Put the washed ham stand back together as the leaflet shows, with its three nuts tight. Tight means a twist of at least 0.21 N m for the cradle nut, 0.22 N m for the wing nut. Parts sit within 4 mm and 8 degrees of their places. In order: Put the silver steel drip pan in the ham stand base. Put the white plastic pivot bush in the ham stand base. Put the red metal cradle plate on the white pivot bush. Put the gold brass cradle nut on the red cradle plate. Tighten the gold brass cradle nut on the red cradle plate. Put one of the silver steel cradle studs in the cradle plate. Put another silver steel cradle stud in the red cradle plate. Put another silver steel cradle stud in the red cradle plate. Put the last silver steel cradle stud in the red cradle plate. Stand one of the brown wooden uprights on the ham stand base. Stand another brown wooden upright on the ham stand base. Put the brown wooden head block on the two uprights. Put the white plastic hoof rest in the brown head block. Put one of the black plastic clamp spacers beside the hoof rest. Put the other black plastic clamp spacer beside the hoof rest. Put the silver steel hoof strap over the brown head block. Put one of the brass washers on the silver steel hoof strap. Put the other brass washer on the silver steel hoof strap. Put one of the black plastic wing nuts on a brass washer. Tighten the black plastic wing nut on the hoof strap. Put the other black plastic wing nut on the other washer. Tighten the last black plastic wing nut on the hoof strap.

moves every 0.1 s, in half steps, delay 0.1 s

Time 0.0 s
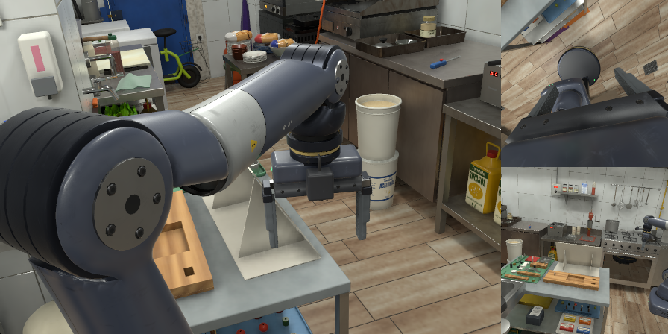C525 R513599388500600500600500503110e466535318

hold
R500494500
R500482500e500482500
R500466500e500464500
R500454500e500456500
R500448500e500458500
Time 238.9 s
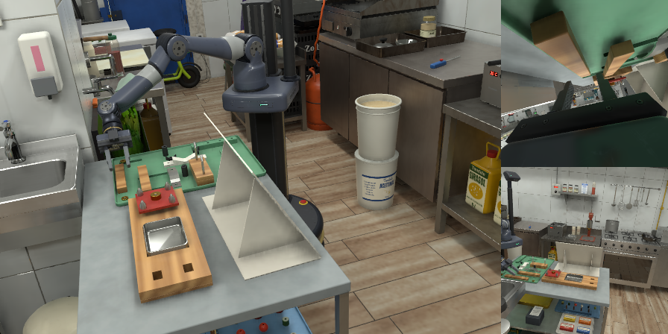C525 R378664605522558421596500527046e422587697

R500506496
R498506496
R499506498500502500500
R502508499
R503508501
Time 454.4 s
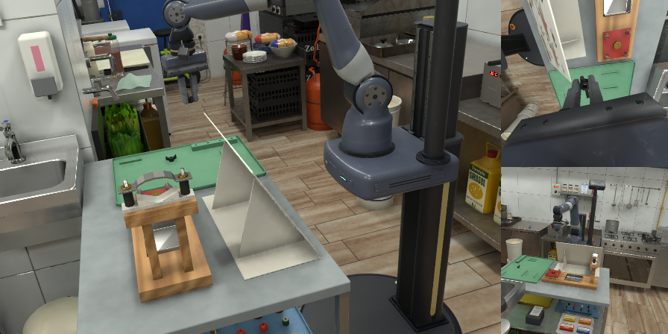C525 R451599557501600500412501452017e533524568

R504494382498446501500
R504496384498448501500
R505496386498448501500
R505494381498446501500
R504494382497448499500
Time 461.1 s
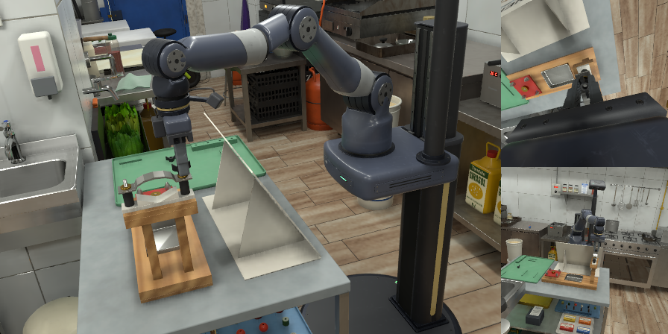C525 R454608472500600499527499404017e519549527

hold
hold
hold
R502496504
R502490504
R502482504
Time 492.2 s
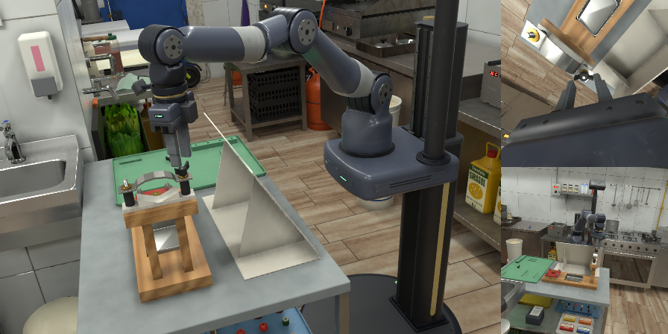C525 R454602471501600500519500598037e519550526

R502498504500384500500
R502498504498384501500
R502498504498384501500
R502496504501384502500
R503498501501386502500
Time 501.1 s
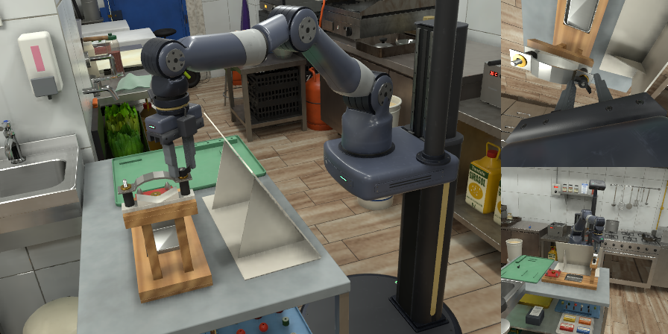C525 R454608471500600499564501577037e519549527

R501494502
R501488502
R502478504
R503466503
R502464504
R502474504
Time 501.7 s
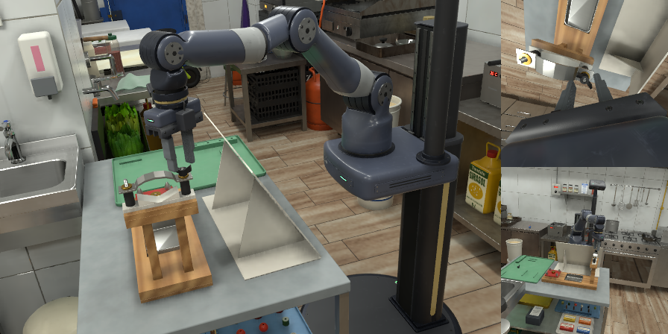C525 R454604471500600499564501577037e519550527

R502484504
hold
hold
hold
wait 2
R502500504
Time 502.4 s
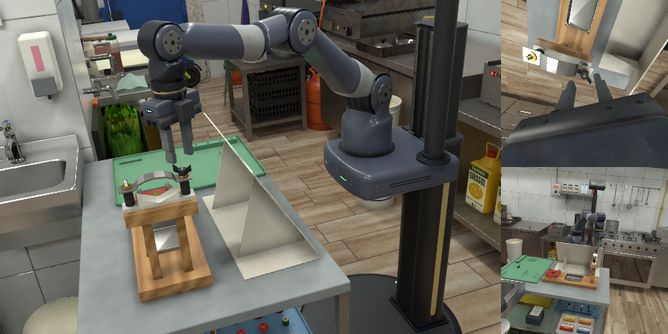C525 R454600471500600499564501577037e519550526

hold
hold
hold
R499492518500498500500
R494488536500496500503
R488488560500494500500
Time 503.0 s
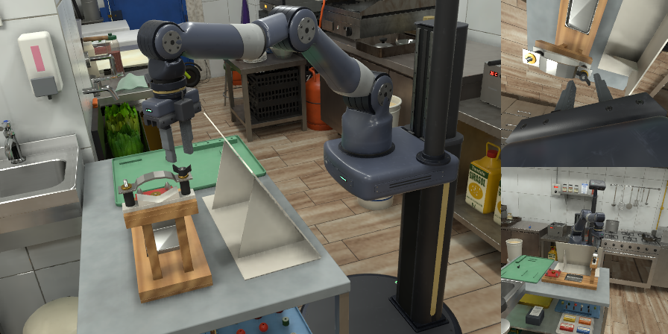C525 R453600474501600499563500578037e519549527

R484494580500492500500
R478504602500488500500
R476516616500486500500
R476530621500486500500
R474538622500486500500
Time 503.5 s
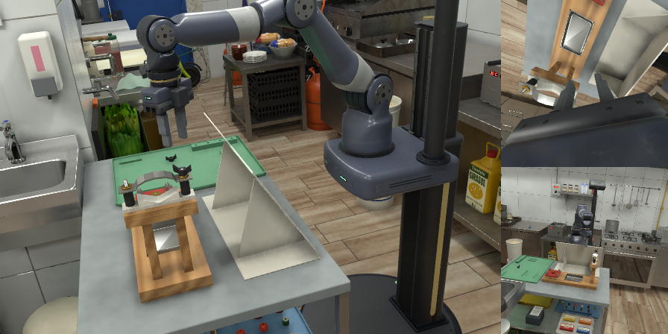C525 R448601496501600499556501583040e521539541

R474542622501486502500
R474544622501486502500
R474542622502486499500
R473542620502488499500
R475544619501488502500
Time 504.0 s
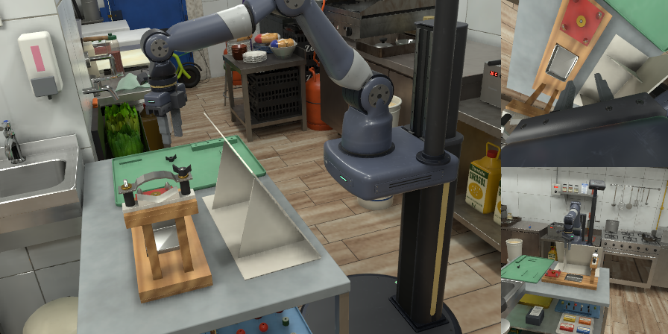C525 R440614532501600499543501590040e519534555

R475544619501486502500
R475542619502486499500
R473542620502486499500
R474544622501486502500
R474542617501488502500
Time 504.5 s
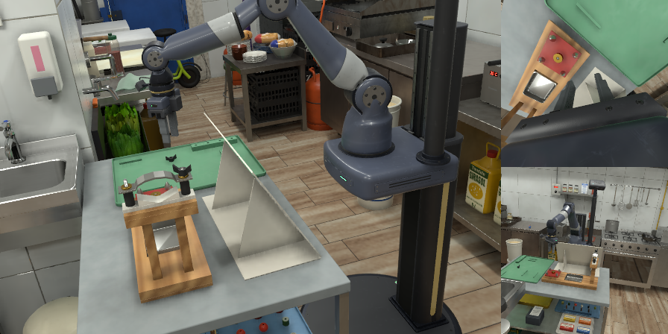C525 R433627565501600499530501595040e513538569

R476546616500488500500
R475552615500486500500
R476558612503486501500
R477562609503488501500
R477566609501488502500
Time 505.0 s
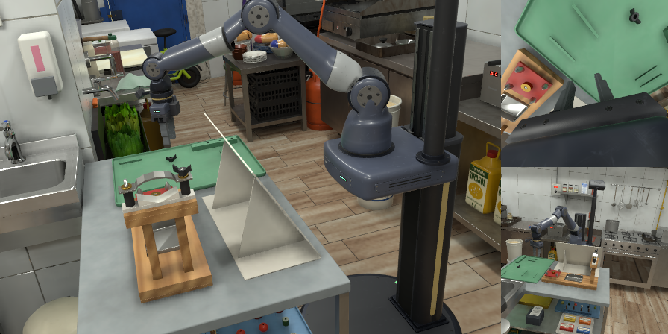C525 R426640594501600499519501598040e503548583

R477566605501488502500
R478564598500490500500
R481560590500490500500
R485554579503490501500
R488546565503494501500
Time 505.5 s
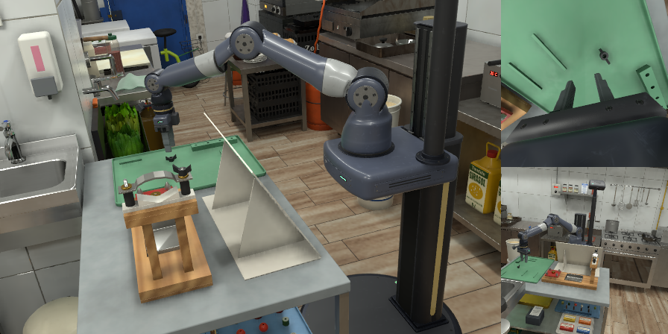C525 R420660624501600499507501600040e494568598

R489536549501496502500
R492528535501496502500
R496518521
R499510512
R501502506
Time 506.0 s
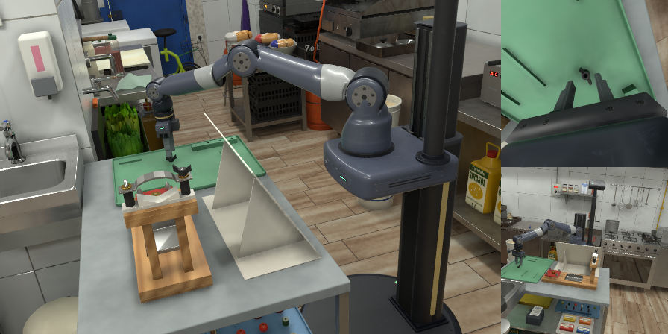C525 R417668635501600500504500600040e492582605

R503500501500498500500
hold
hold
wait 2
R501496497
R502496495
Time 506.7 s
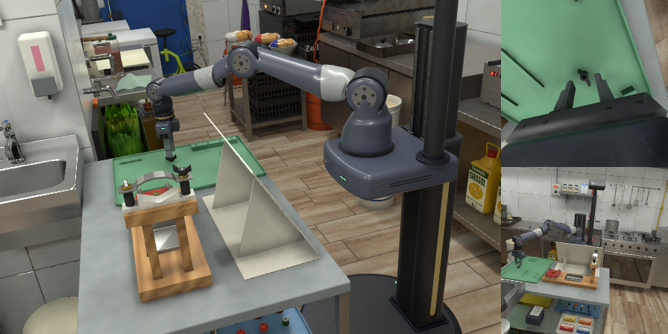C525 R417669635501600500503500600040e491583606

hold
hold
hold
R503500501500502500495
R501502502501502502500
R500504500501502502495
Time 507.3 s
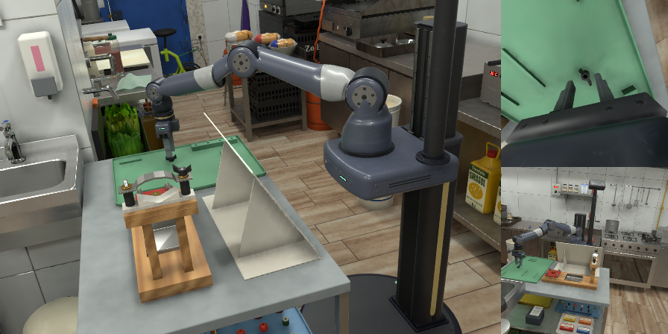C525 R417668635501600500503500600037e491583605

R500506500501502502495
R498508501
R501508502
R502508499
R502508499
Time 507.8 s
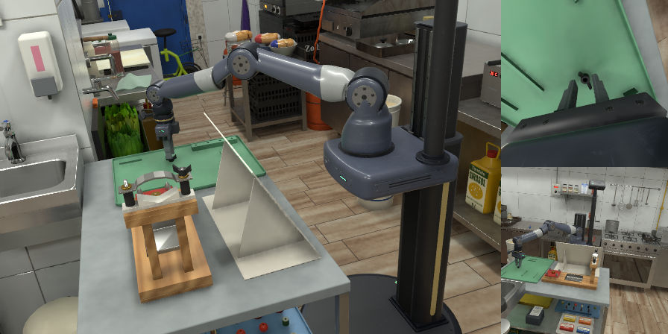C525 R416671635500600500505500600030e491584605

R502508499
R503508501
R502508499
R502508499
R502506499
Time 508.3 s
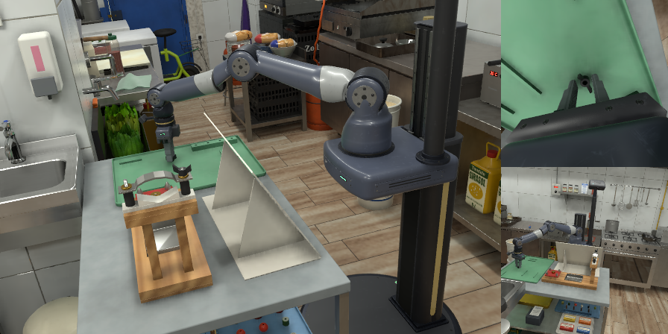C525 R416673635500600500504500600030e491586606

R503504501
R502502499
hold
R502496499498500501495
hold
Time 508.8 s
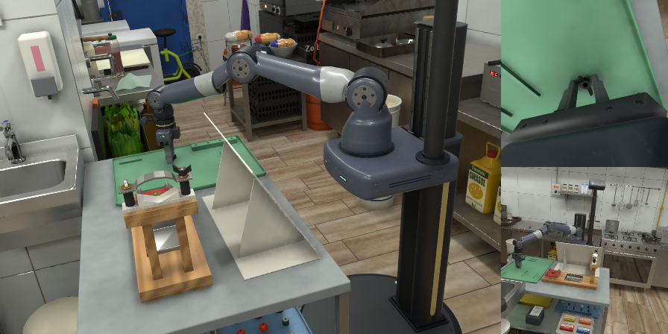C525 R416675635500600500504500600030e490587606

R503498501500500500495
hold
R502498499500500500495
hold
R502498499500500500495
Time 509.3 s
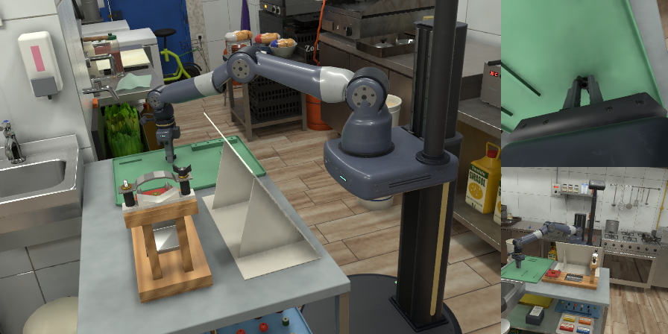C525 R416675635500600500504500600017e491587606

hold
R502498499500500500495
hold
hold
R502492499501500502504
R504484498
